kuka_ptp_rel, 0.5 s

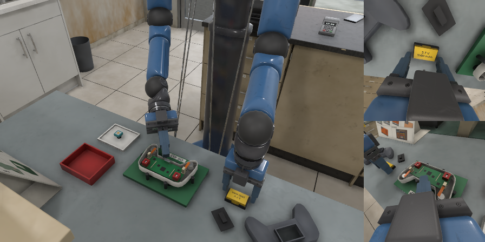R joints -30 -4 78 47 -12 -50, 505 70 921, 70 59 -40, 64 -77 1, 0. L joints 11 11 78 0 -89 -11, 493 296 880, 0 0 -100, 0 -100 0, 68. Torso joints 831. Base. Camera 934 371 1472, -67 -38 -64, -50 87 0

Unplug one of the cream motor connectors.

R: PTP_REL {A1 0.03, A2 0.03, A3 -0.04, A4 0.09, A5 -0.02, A6 -0.09}
R: GRIP(0.3)
L: PTP_REL {A1 -1.76, A2 -0.23, A3 10.50, A4 0.00, A5 -10.27, A6 1.79}
